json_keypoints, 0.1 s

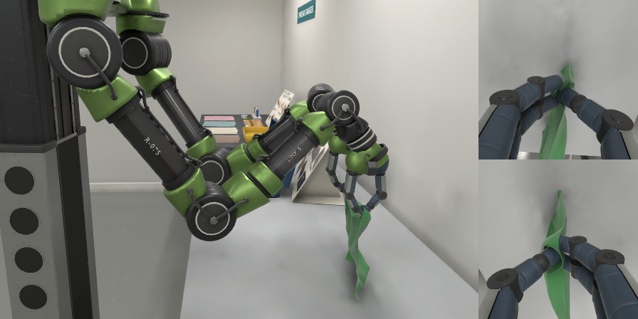R 625 -95 1018, -1 0 -100, -100 6 1, 0, tips 0 -4 145, 12 2 146, -12 3 148. L 626 99 1015, -1 0 -100, 100 4 -1, 0, tips 0 7 145, 12 -4 147, -12 -5 147. Base. Camera 355 -984 1351, -1 97 -24, 100 1 1
{"right": {"points": [625.5, -94.9, 1137.6, 634.8, -96.0, 1017.5, 614.8, -94.9, 1017.6], "thumb": [0.0, -4.0, 144.9], "index": [11.5, 2.0, 146.4], "middle": [-11.5, 3.1, 147.6]}, "left": {"points": [626.6, 98.5, 1135.4, 635.6, 99.0, 1015.3, 615.6, 98.2, 1015.5], "thumb": [0.0, 7.0, 145.1], "index": [11.5, -4.2, 146.8], "middle": [-11.5, -4.9, 146.8]}, "base": [0.0, 0.0, 0.000]}

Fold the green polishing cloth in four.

{"right": {"points": [625.7, -94.8, 1136.7, 635.1, -96.0, 1016.6, 614.9, -94.9, 1016.7], "thumb": [0.0, 16.4, 133.2], "index": [11.5, -14.6, 137.3], "middle": [-11.5, -16.5, 137.1]}, "left": {"points": [626.8, 98.7, 1135.2, 635.8, 99.3, 1015.1, 615.8, 98.4, 1015.3], "thumb": [0.0, -13.9, 132.8], "index": [11.5, 13.3, 137.4], "middle": [-11.5, 13.0, 137.4]}, "base": [0.0, 0.1, 0.000]}
